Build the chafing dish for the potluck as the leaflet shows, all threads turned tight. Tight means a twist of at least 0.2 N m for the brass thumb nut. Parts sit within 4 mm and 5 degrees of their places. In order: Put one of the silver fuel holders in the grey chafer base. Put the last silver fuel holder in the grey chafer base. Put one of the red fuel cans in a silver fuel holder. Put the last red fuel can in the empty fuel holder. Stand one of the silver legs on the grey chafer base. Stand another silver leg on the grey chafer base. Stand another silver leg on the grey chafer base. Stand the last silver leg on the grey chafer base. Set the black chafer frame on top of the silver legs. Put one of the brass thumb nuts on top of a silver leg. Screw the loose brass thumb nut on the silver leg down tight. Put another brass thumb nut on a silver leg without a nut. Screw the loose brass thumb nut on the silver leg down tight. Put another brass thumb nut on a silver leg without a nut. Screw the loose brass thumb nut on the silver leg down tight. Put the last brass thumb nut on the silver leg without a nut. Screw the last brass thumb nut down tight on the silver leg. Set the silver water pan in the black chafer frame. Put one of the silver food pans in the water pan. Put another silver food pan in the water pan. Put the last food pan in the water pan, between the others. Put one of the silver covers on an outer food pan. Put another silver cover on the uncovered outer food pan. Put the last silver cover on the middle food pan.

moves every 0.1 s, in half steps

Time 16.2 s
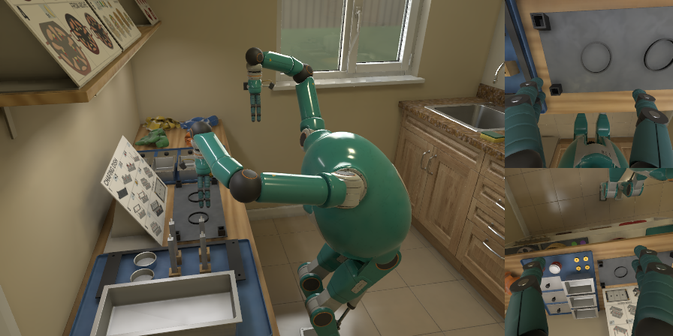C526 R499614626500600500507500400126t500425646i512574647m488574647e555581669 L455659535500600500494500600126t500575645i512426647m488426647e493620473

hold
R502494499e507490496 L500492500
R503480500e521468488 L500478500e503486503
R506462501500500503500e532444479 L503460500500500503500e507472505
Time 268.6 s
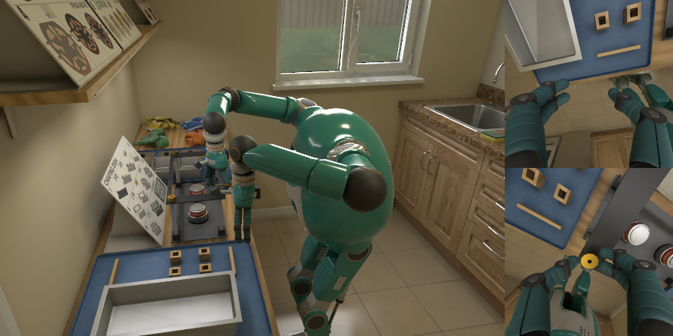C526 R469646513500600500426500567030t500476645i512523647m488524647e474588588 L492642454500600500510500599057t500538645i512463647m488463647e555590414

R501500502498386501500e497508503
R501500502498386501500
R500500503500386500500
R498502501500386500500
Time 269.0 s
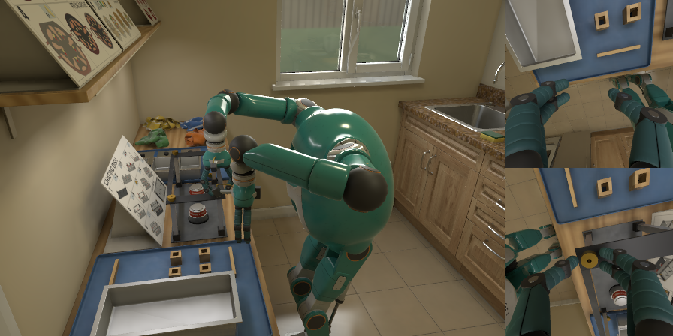C526 R469646514500600500401500488030t500476645i512523647m488524647e473591588 L492642454500600500510500599057t500538645i512463647m488463647e555590414

R498500501498386501500
R500498500498386501500
R500500503501386502500
R500500500501384502500
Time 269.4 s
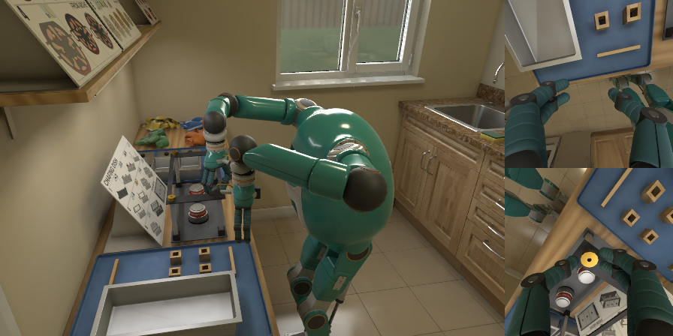C526 R468645514500600500445500417030t500476645i512523647m488524647e472594589 L492642454500600500510500599057t500538645i512463647m488463647e555590414

R500502500500392500500
R500502500500434500500
R500500500500476500500
hold
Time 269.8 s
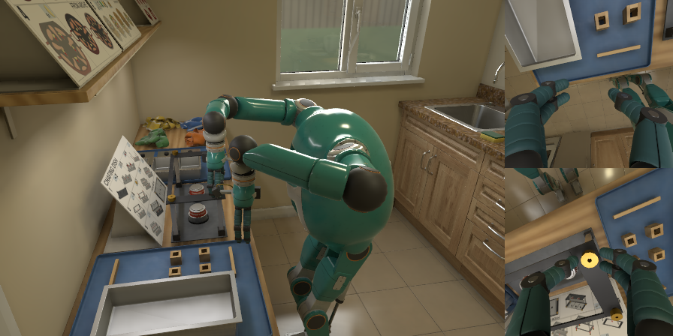C526 R468646514500600500483500402030t500476645i512523647m488524647e472596588 L492642454500600500510500599057t500538645i512463647m488463647e555590414

hold
R500500500500502500500t500504500i500496500m500495499
Ri500495500m500494499
R501500502500502500500t500504500
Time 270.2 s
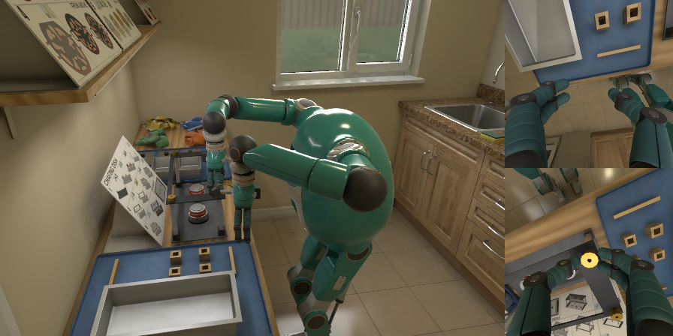C526 R468646514500600500482500402023t500479645i512520647m488520646e472596588 L492642454500600500510500599057t500538645i512463647m488463647e555590414

Rt500504500i500495500m500495500
R500500500500502500500t500504500i500495500m500496500
R500500500500510500500t500504500i500495500m500501500
R500500500500548500500t500505499i500496499m500496499
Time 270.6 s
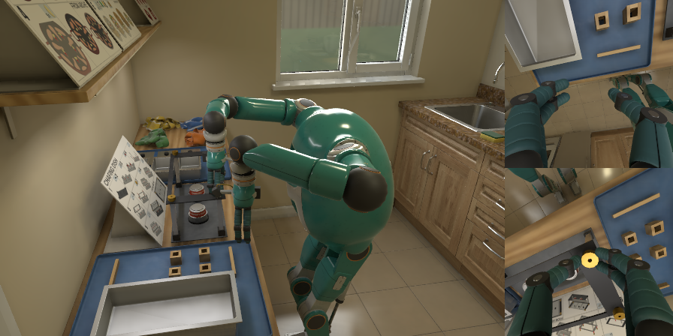C526 R469645514500600500474500403019t500481646i512517647m488518647e472595588 L492642454500600500510500599057t500538645i512463647m488463647e555590414

R501500502500588500500t500516493i500488495m500487495e504486502
R503500500500608500500t500521490i500484493m500482493
R503500497500612500500t500517492i500486494m500486495
R503500497499614498500t500519491i500484493m500485494
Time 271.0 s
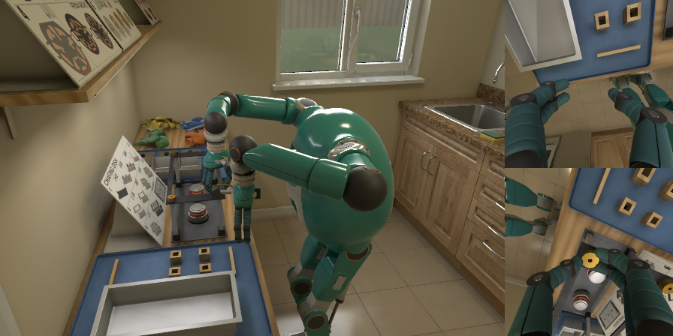C526 R469646514499600500413499451016t500483645i512516646m488516646e473593589 L492642454500600500510500599057t500538645i512463647m488463647e555590414

R503500497499614498500t500522489i500482492m500484493
R502500496502614499500t500525487i500480491m500481492
R502500496502614499500t500527485i500478490m500479491
R502498496500614500500e504480499
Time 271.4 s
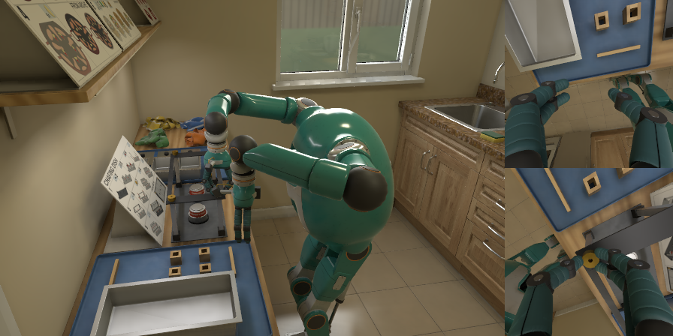C526 R469646514500600500406500534015t500484644i512516646m488515646e473590588 L492642454500600500510500599057t500538645i512463647m488463647e555590414

R499498496500614500500
R499498496499616498500
R499498496500616500500
R499500496500614500500
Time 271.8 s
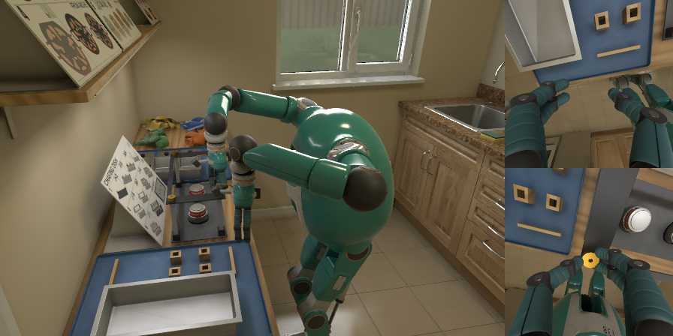C526 R469646513499600501465499594014t500484644i512516646m488515646e474587587 L492642454500600500510500599057t500538645i512463647m488463647e555590414

R499498496500614500500
R497498497499616498500
R497498497499614498500e509478498
R497498497500614500500
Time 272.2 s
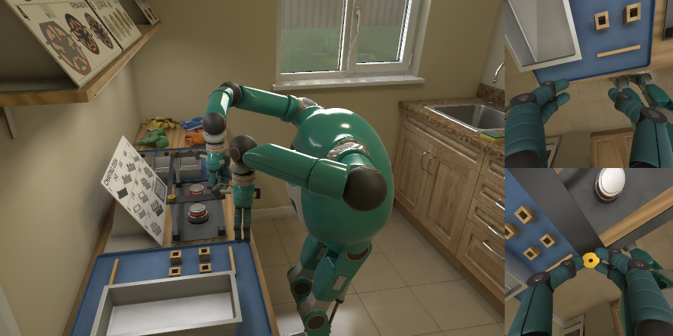C526 R469646513500600501548499588014t500484644i512517646m488515646e476583587 L492642454500600500510500599057t500538645i512463647m488463647e555590414

R497498497500616500500
R497498500500616500500
R497498500498614501500
R499498498498614501500
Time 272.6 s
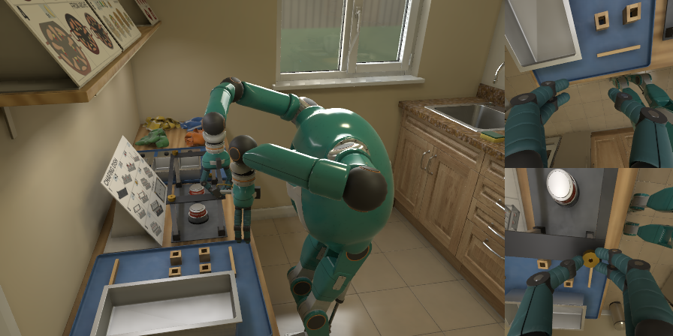C526 R468646513500600501598500521014t500484644i512517646m488515646e478579586 L492642454500600500510500599057t500538645i512463647m488463647e555590414

R499498498500614500500
R499498498499614498500t500526486i500477489
R500498500500616500500e515470496
R500498500500616500500
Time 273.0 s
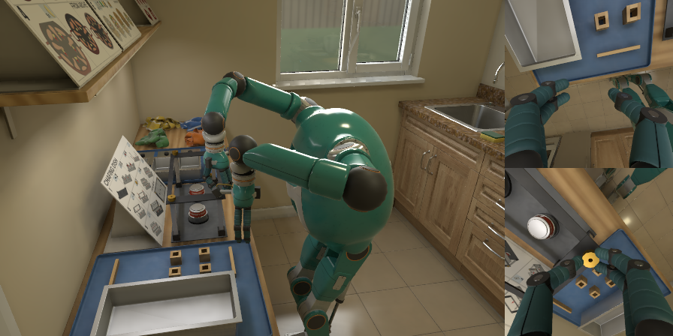C526 R468646514501600500579500439014t500484644i512516646m488515646e480574586 L492642454500600500510500599057t500538645i512463647m488463647e555590414

R500498500500614500500
R502498499500614500500
R502498499500606500500
R502498499500568500500
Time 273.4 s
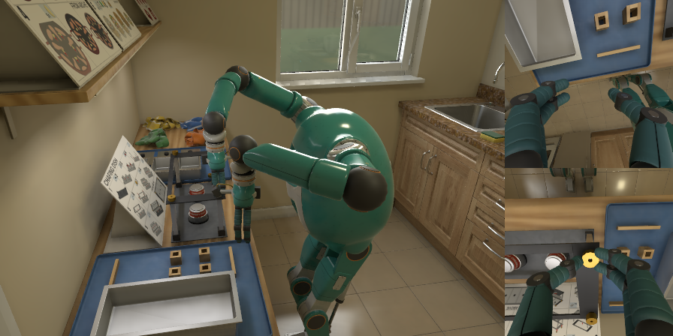C526 R468646514500600500513500401014t500484644i512516646m488515646e483568585 L492642454500600500510500599057t500538645i512463647m488463647e555590414

hold
hold
hold
R502498496t500514494i500488495m500490496
Rt500499500i500499500m500499500
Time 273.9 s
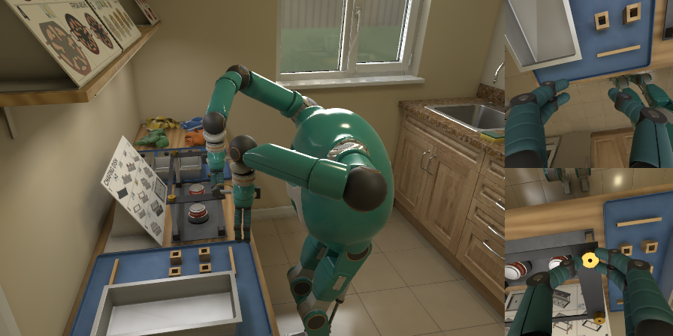C526 R468646514500600500508500400015t500483645i512516646m488515646e484567585 L492642454500600500510500599057t500538645i512463647m488463647e555590414

R502498496500496500500t500499500i500502500m500501500
R502498496500488500500t500498500i500503500m500503500
R502500499500452500500t500498499i500504500m500504500
R500500500500412500500i500504500m500504500
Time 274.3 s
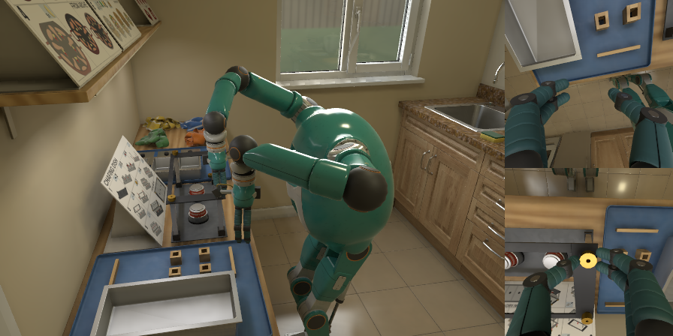C526 R469646514500600500533500406023t500478645i512519646m488518646e483568585 L492642454500600500510500599057t500538645i512463647m488463647e555590414

R497500500500392500500
R497502500498388501500
R497502500498386501500
R499500498501384502500
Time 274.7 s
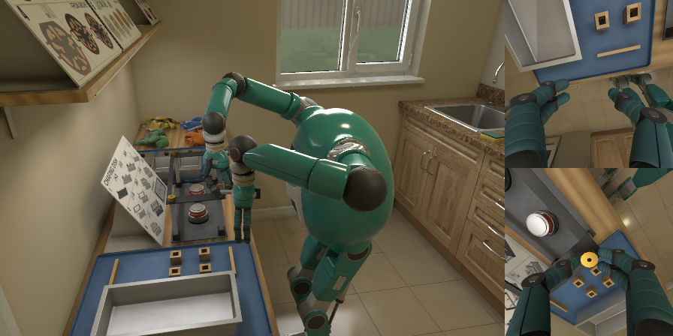C526 R468646513501600500592499462025t500478644i512521646m488520646e479574587 L492642454500600500510500599057t500538645i512463647m488463647e555590414

R500500497501386502500t500499501i500501500m500502500
R502500499500386500500t500498501
R500500500500386500500m500502500e493516504
R500500500498386501500
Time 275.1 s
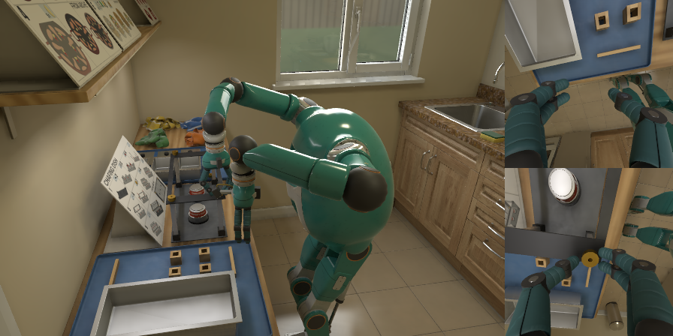C526 R468646513500600500589500545028t500477645i512522646m488522646e477579587 L492642454500600500510500599057t500538645i512463647m488463647e555590414

R502500499498384501500i500501500m500501500
R502500499501386502500
R502502499501386502500
R500500500500386500500t500499500
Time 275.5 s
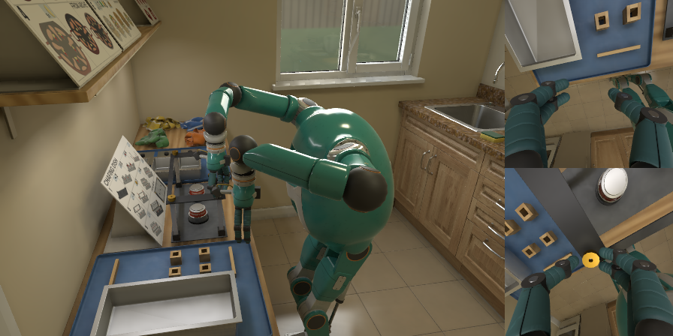C526 R469646513500600501524499597029t500477645i512523646m488522646e476583587 L492642454500600500510500599057t500538645i512463647m488463647e555590414

R501500502500386500500
R501500502498386501500
R503500500500384500500
R500500500500386500500e497510503
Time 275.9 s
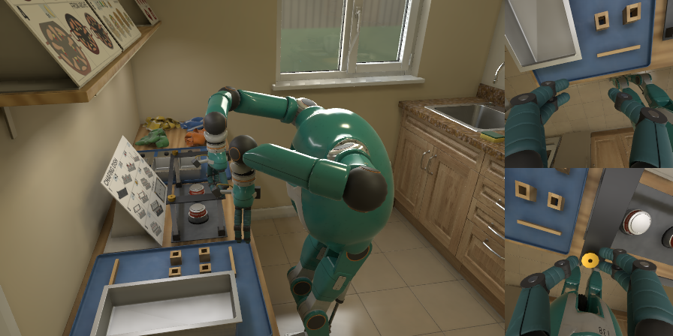C526 R469646513500600500442499581030t500476645i512523646m488522646e474588588 L492642454500600500510500599057t500538645i512463647m488463647e555590414

R500502500500386500500
R501500502498386501500
R501500502498386501500
R500500503500384500500
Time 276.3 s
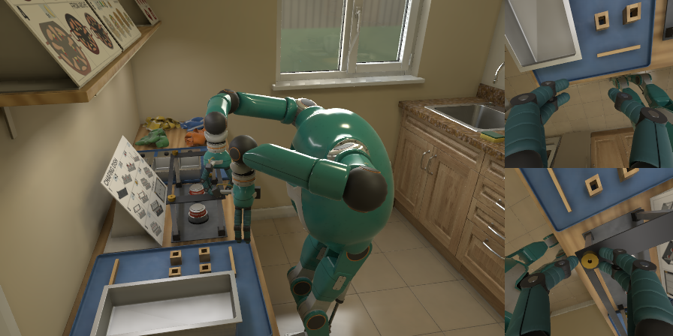C526 R469646513499600499400500509030t500476645i512523646m488522646e473590588 L492642454500600500510500599057t500538645i512463647m488463647e555590414

R500500503500384500500
R500500500500386500500
R500500500500386500500
R498500501500386500500
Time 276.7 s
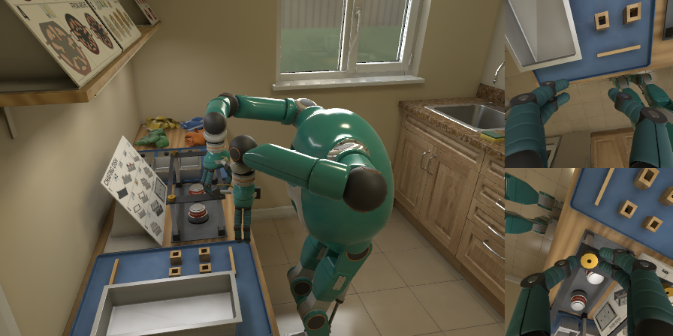C526 R469646514500600500428500431030t500476645i512523646m488522646e472594588 L492642454500600500510500599057t500538645i512463647m488463647e555590414

R498500501498384501500
R498500501498392501500
R500500500501434502500
R500500500501476502500
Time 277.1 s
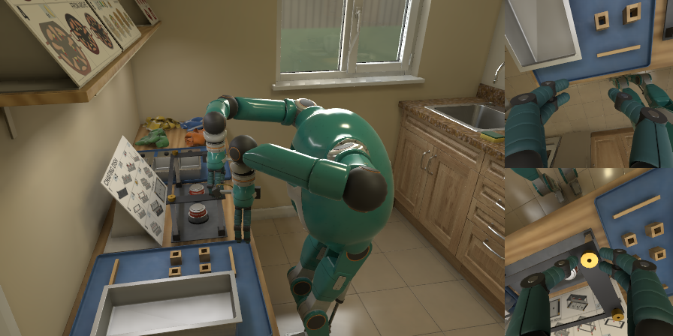C526 R469646514500600500482500402030t500476645i512523646m488522646e472596588 L492642454500600500510500599057t500538645i512463647m488463647e555590414

R500500500500496500500
R500500500
Rt500503500i500497500m500497500
R500500500t500504500i500496500m500496500
R500500503500502500500
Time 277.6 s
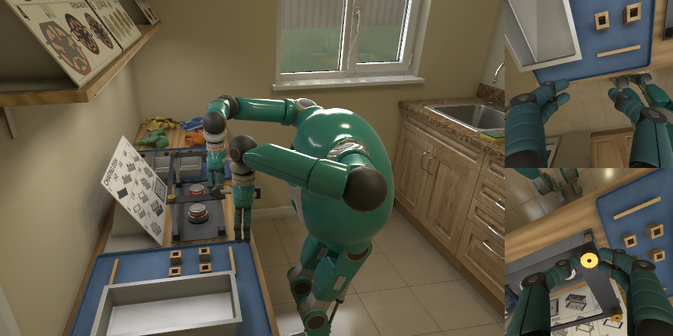C526 R469646514500600500482500402026t500478645i512521646m488521646e472596588 L492642454500600500510500599057t500538645i512463647m488463647e555590414

Rt500504500i500496500m500496500
R498500501500502500500t500504500i500496500m500496500
R500500500500502500500t500504500i500496500
R500500500500510500500t500499500i500501500m500496500e501492502
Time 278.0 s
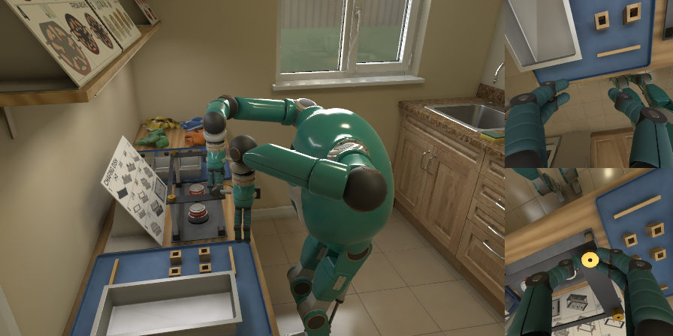C526 R469646514500600500481500402019t500481645i512518647m488517646e472596588 L492642454500600500510500599057t500538645i512463647m488463647e555590414

R502500499500546500500t500505498i500496499m500497499
R503500500500586500500t500516493i500488495m500488495
R503500500500608500500t500526487i500480492m500481492
R504500499500614500500t500522490i500484493m500483493
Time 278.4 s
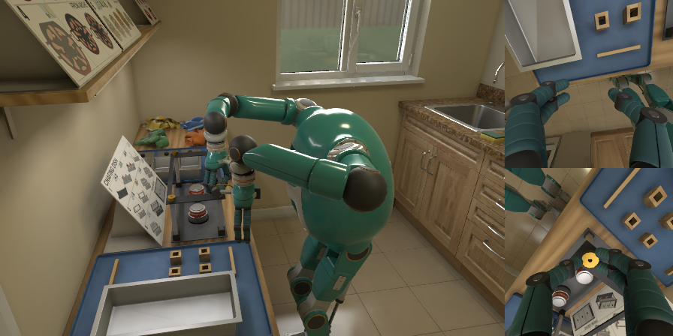C526 R469646514500600500433500426016t500483644i512517646m488516646e472594589 L492642454500600500510500599057t500538645i512463647m488463647e555590414

R503500497500614500500t500523489i500482493m500482493
R503498497500614497500t500525487i500480491m500480491
R502498496499614498500t500526486i500478491m500479491
R502500496500614500500
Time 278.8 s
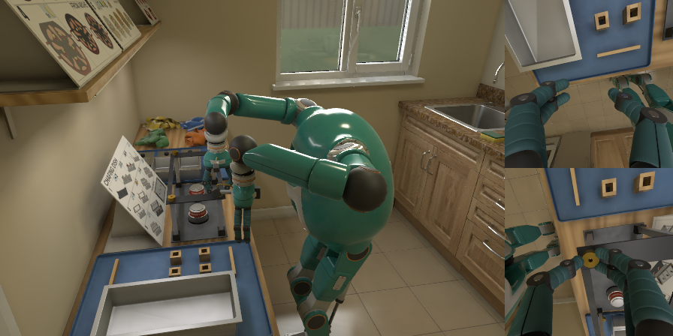C526 R469646514500600500400500502015t500484644i512516646m488515646e473591589 L492642454500600500510500599057t500538645i512463647m488463647e555590414

R502498496500616500500e507480496
R501498494499616498500
R499500496499614498500
R499500496499614498500
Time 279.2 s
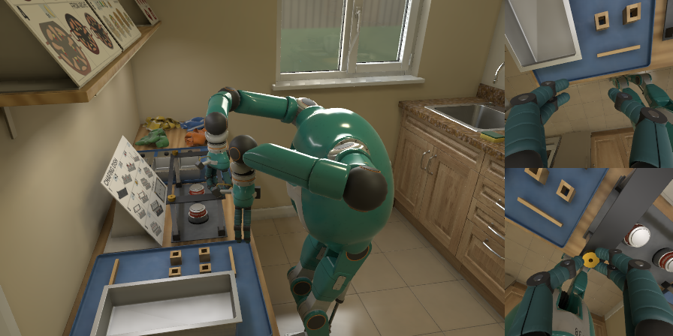C526 R469646513500600500437500577014t500484644i512517646m488515646e474588588 L492642454500600500510500599057t500538645i512463647m488463647e555590414

R499498496502616499500
R497498497502616499500
R497500497500614500500
R497500497500614500500e507476499
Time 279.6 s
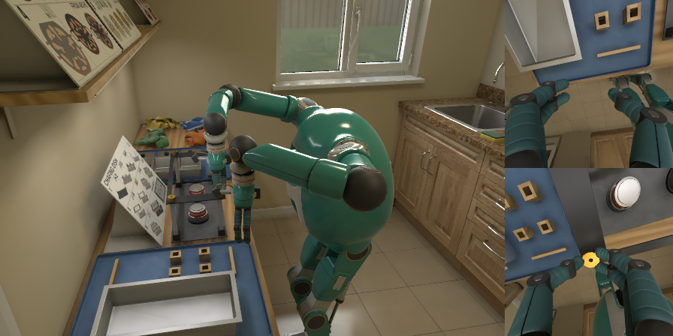C526 R469646513500600501518499598014t500485644i512517646m488515646e475585587 L492642454500600500510500599057t500538645i512463647m488463647e555590414

R497498497499616498500
R499498498500614500500
R497498500500614500500
R497500500500614500500
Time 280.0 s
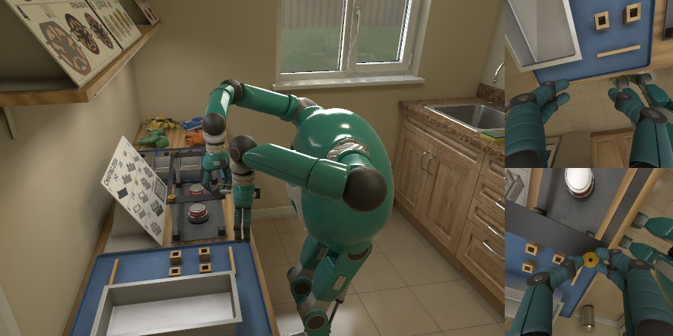C526 R468646513500600501586499551014t500485644i512517646m488515646e477580586 L492642454500600500510500599057t500538645i512463647m488463647e555590414

R498498501500616500500
R500498500500616500500
R500500500500614500500
R500500500500614500500
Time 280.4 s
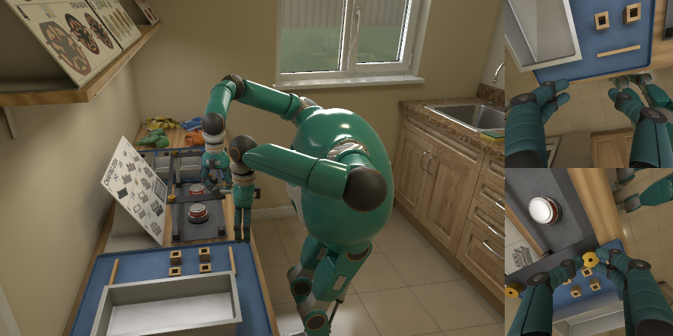C526 R468646514501600501595500468014t500484644i512517646m488515646e479576586 L492642454500600500510500599057t500538645i512463647m488463647e555590414

R501498502500614500500
R503498500500616500500
R503498500500616500500e521466491
R503498500500608500500
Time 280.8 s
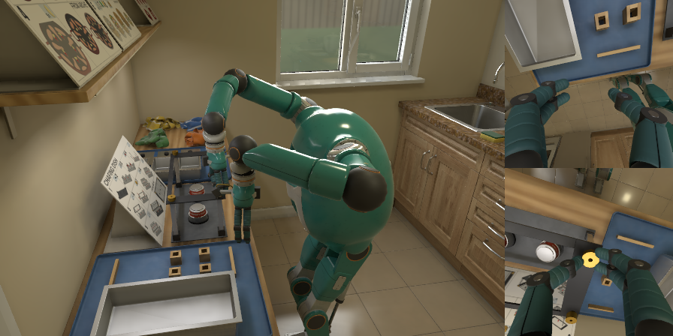C526 R468646514501600500537500407014t500484644i512517646m488515646e482570585 L492642454500600500510500599057t500538645i512463647m488463647e555590414

R502498499500566500500
R502500499500524500500
hold
R500498497
